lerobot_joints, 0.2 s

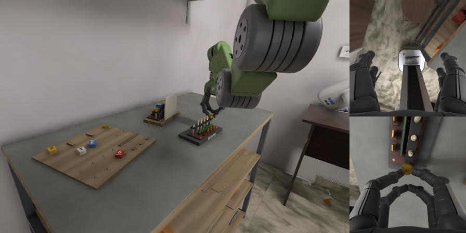R joints 83 16 21 73 128 135 65, 132 -692 73, -2 -7 -100, 95 -32 0, 12, tips 16 -13 146, 18 14 146, -18 5 143, -18 -5 143. L joints -17 -22 86 55 107 163 -146, 452 77 191, 0 0 -100, 0 -100 0, 126, tips 18 74 147, 18 -74 147, -18 -74 147, -18 74 147. Torso joints 804. Base. Camera 190 103 357, 13 -92 -37, -99 -16 6
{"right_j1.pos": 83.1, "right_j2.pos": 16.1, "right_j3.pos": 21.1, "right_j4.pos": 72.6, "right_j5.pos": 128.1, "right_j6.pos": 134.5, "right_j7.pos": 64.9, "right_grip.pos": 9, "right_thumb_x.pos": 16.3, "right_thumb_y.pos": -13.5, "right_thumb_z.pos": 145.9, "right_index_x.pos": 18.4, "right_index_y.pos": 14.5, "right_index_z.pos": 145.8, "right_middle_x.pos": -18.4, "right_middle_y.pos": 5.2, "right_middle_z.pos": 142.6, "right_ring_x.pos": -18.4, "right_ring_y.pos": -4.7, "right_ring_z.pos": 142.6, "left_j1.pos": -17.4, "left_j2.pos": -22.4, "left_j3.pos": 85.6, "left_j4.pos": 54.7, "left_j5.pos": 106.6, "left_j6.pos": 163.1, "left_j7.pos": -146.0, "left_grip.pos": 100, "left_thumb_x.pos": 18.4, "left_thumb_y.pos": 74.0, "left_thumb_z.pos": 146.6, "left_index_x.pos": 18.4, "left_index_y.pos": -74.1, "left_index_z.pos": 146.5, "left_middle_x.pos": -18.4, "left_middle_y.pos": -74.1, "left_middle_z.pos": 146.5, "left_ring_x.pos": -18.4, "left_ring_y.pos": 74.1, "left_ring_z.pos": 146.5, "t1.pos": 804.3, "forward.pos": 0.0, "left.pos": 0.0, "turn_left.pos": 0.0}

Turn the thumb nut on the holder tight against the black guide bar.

{"right_j1.pos": 83.0, "right_j2.pos": 15.7, "right_j3.pos": 20.9, "right_j4.pos": 73.4, "right_j5.pos": 127.3, "right_j6.pos": 135.6, "right_j7.pos": 69.6, "right_grip.pos": 0, "right_thumb_x.pos": 18.3, "right_thumb_y.pos": 10.2, "right_thumb_z.pos": 133.3, "right_index_x.pos": 18.4, "right_index_y.pos": -18.3, "right_index_z.pos": 126.8, "right_middle_x.pos": -18.4, "right_middle_y.pos": -18.0, "right_middle_z.pos": 128.1, "right_ring_x.pos": -18.4, "right_ring_y.pos": 18.3, "right_ring_z.pos": 127.9, "left_j1.pos": -17.1, "left_j2.pos": -22.4, "left_j3.pos": 85.5, "left_j4.pos": 54.8, "left_j5.pos": 106.8, "left_j6.pos": 163.0, "left_j7.pos": -146.2, "left_grip.pos": 100, "left_thumb_x.pos": 18.4, "left_thumb_y.pos": 74.0, "left_thumb_z.pos": 146.6, "left_index_x.pos": 18.4, "left_index_y.pos": -74.1, "left_index_z.pos": 146.5, "left_middle_x.pos": -18.4, "left_middle_y.pos": -74.1, "left_middle_z.pos": 146.5, "left_ring_x.pos": -18.4, "left_ring_y.pos": 74.1, "left_ring_z.pos": 146.5, "t1.pos": 804.4, "forward.pos": 0.0, "left.pos": 0.0, "turn_left.pos": 0.0}
